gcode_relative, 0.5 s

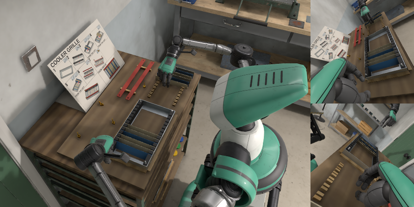R 463 -296 76, 1 23 -97, -1 97 23, 7, tips 15 36 124, 24 58 125, 6 58 125, -10 40 66, -22 39 59. L 471 257 201, 0 -6 -100, -33 94 -6, 12, tips 15 -28 124, 15 -66 126, 7 -44 74, -10 -40 66, -21 -39 60. Base. Camera 121 662 1080, 26 -60 -75, -91 -40 1

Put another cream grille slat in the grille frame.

T1 G91 G1 X0.6 Y-49.6 Z-0.1 A-4.9 B0.2 C-0.4 S7.1
T2 G91 G1 X0.0 Y0.0 Z0.0 A0.0 B0.0 C0.0 S12.3
